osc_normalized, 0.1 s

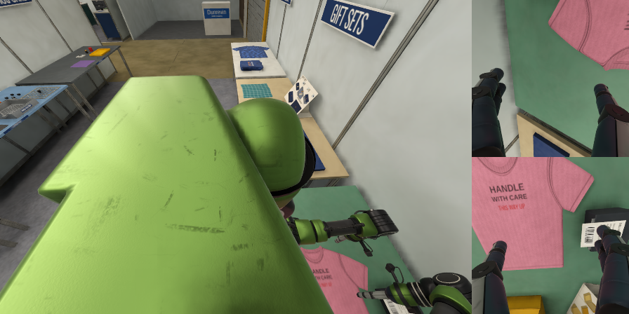R 596 21 196, 0 0 -100, 100 0 0, 126, tips 0 -75 146, 12 74 147, -12 74 147. L 606 218 198, 48 0 -88, -88 0 -48, 126, tips 0 75 145, 12 -74 147, -12 -74 147. Base. Head 86 50. Camera 43 73 1008, 4 64 -77, 100 -7 0

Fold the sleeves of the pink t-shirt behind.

[-0.002, 0.005, 0.001, 0.000, 0.000, 0.000, -1.00, 0.000, 0.000, 0.000, 0.000, 0.000, 0.000, 0.000, 0.000, 0.000, -0.003, 0.005, 0.001, 0.000, 0.000, 0.000, -1.00, 0.000, 0.000, 0.000, 0.000, 0.000, 0.000, 0.000, 0.000, 0.000, 0.000, 0.000, 0.000, 0.000, 0.000]
